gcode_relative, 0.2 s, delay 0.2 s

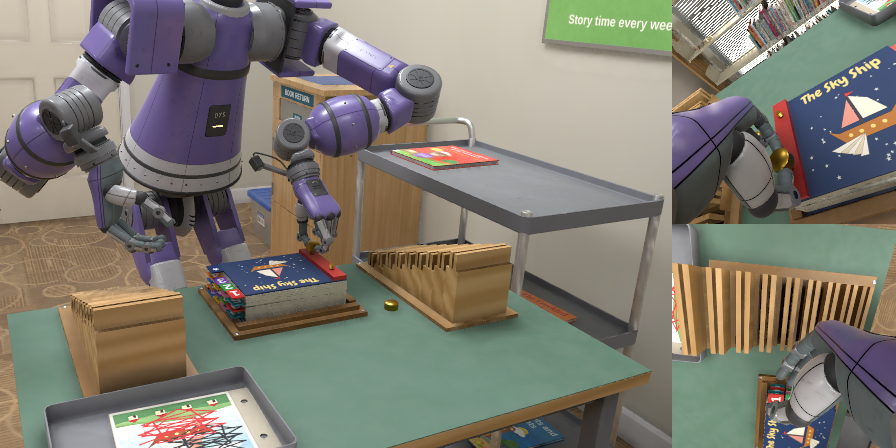R 365 -309 181, 64 65 -42, -30 -30 -91, 28, tips 15 26 125, 21 68 126, 4 69 125, -12 69 121. L 358 11 79, 1 1 -100, -100 9 -1, 10, tips 17 -29 106, 18 -64 107, 7 -45 63, -10 -43 55. Base. Camera 1293 -787 538, -70 64 -31, 66 75 4

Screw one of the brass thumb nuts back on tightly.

T1 G91 G1 X0.0 Y0.0 Z0.0 A0.0 B0.0 C0.0 S28.1
T2 G91 G1 X0.9 Y-1.1 Z0.1 A0.3 B0.4 C-19.7 S0.0
T2 M100 (index) 0.7 1.1 -1.6
